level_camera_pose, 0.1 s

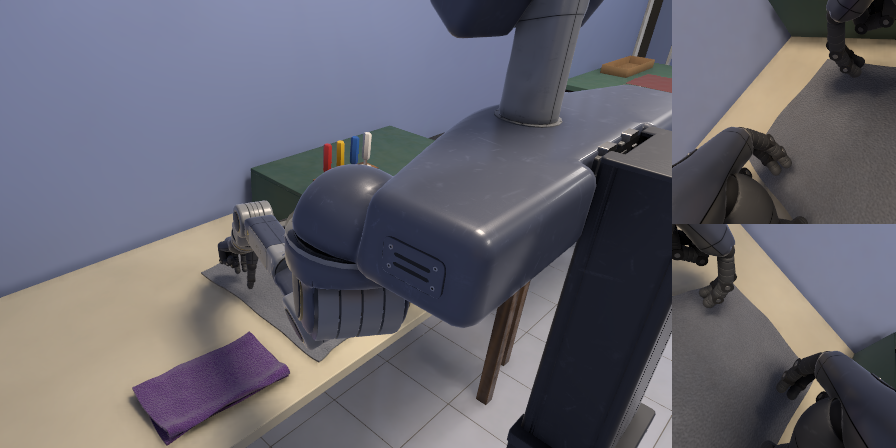R -51 706 1147, 0 100 0, -89 0 46, 52, tips 15 13 124, 24 80 125, 6 80 125, -10 40 66, -22 39 60. L -181 710 1015, -1 100 -2, 45 -1 -89, 52, tips 15 -13 124, 24 -80 125, 7 -81 125, -10 -40 66, -21 -39 59. Base. Camera 1538, 2 49 87, 100 -4 0
R487677537500600500411500546052t500500500i500500500m500500500r500500500l500500500 L455678504499600498545499411052t500500500i500500500m500500500r500500500l500500500 B500500500

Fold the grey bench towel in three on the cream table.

R487684537500600500411500546052m500501500l500501499 L455685504499600500545500411052r500500499
